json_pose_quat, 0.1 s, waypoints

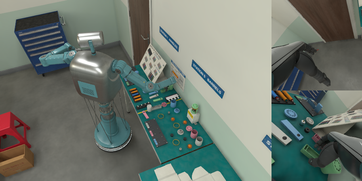R 362 -536 37, 0 -1 -100, 64 77 0, 42, tips 15 19 124, 21 75 125, 4 76 125. L 335 458 245, 0 0 -100, -100 0 0, 96, tips 15 12 123, 21 -106 124, 4 -106 125. Base. Camera -1071 -948 1536, 62 33 -71, 40 -91 -7
{"right": {"position": [0.362, -0.536, 0.037], "rotation": [0.003, 0.340, 0.941, -0.002], "gripper": 0.042, "thumb": [0.015, 0.019, 0.124], "index": [0.021, 0.075, 0.125], "middle": [0.004, 0.076, 0.125]}, "left": {"position": [0.335, 0.458, 0.245], "rotation": [0.000, 0.707, -0.707, 0.000], "gripper": 0.096, "thumb": [0.015, 0.012, 0.123], "index": [0.021, -0.106, 0.124], "middle": [0.004, -0.106, 0.125]}, "base": [0.000, 0.000, 0.000]}

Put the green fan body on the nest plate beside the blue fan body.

{"right": {"position": [0.362, -0.536, 0.023], "rotation": [-0.001, 0.343, 0.939, 0.001], "thumb": [0.016, 0.018, 0.124], "middle": [0.004, 0.075, 0.125]}, "base": [0.000, 0.000, 0.001]}
